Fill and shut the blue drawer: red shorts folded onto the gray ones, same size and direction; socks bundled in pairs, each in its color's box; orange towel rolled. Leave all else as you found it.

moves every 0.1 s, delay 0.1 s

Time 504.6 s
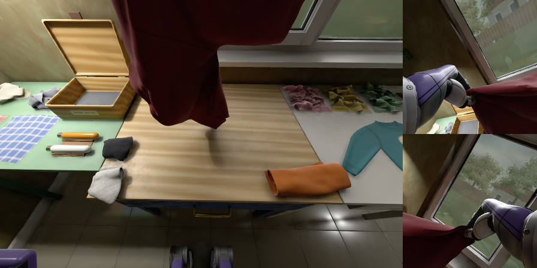C553 R565477360478583550481446582000t516539625i519553626m504549626r488547622e600508273 L466479333497589545526544414000t514463625i520449626m504452626r487453621e411486273 E500553

hold
hold
hold
hold
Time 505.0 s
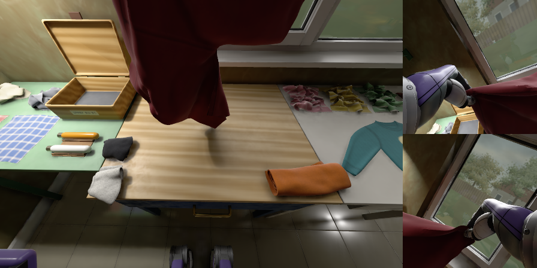C553 R565477360478583550481446582000t516539625i519553626m504549626r488547622e600508273 L466479333497589545526544414000t514463625i520449626m504452626r487453621e411486273 E500553

hold
hold
hold
hold
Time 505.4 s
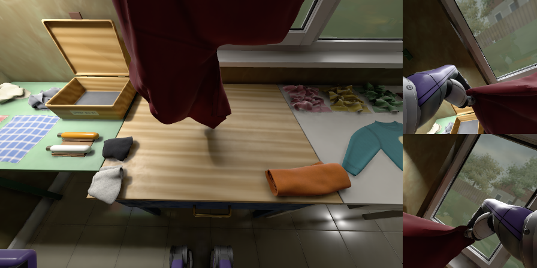C553 R565477360478583550481446582000t516539625i519553626m504549626r488547622e600508273 L466479333497589545526544414000t514463625i520449626m504452626r487453621e411486273 E500553

hold
hold
hold
hold
hold
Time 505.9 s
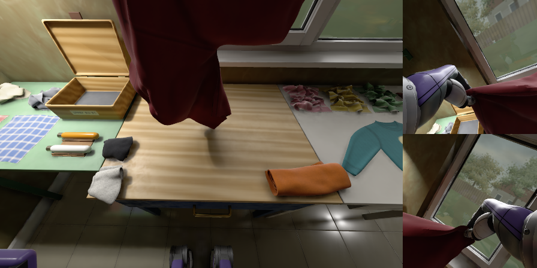C553 R565477360478583550481446582000t516539625i519553626m504549626r488547622e600508273 L466479333497589545526544414000t514463625i520449626m504452626r487453621e411486273 E500553

hold
hold
hold
hold
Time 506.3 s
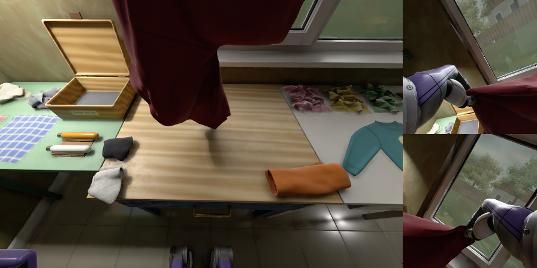C553 R565477360478583550481446582000t516539625i519553626m504549626r488547622e600508273 L466479333497589545526544414000t514463625i520449626m504452626r487453621e411486273 E500553

hold
hold
hold
hold
hold
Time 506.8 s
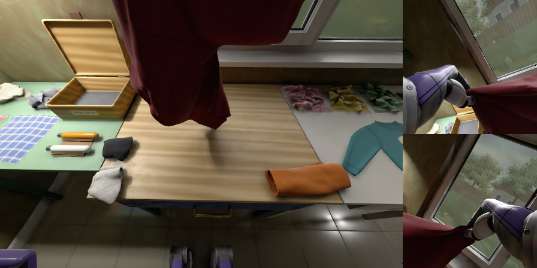C553 R565477360478583550481446582000t516539625i519553626m504549626r488547622e600508273 L466479333497589545526544414000t514463625i520449626m504452626r487453621e411486273 E500553

hold
hold
hold
hold
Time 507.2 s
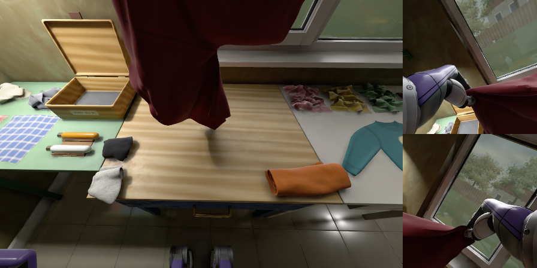C553 R565477360478583550481446582000t516539625i519553626m504549626r488547622e600508273 L466479333497589545526544414000t514463625i520449626m504452626r487453621e411486273 E500553

hold
hold
hold
hold
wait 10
